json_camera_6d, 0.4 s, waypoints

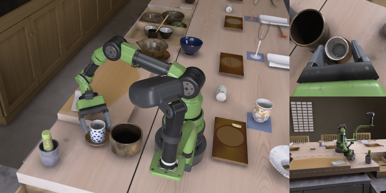R -167 106 1062, 29 94 -18, -90 21 -38, 72. Camera 1683, 6 -81 -58
{"arm": {"position": [-0.167, 0.106, 1.062], "rotation": [0.318, -0.272, -0.908, -0.902, 0.209, -0.378], "gripper": 0.072}}

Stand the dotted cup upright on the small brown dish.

{"arm": {"position": [-0.176, 0.041, 1.048], "rotation": [0.318, -0.272, -0.908, -0.902, 0.209, -0.378], "gripper": 0.072}}
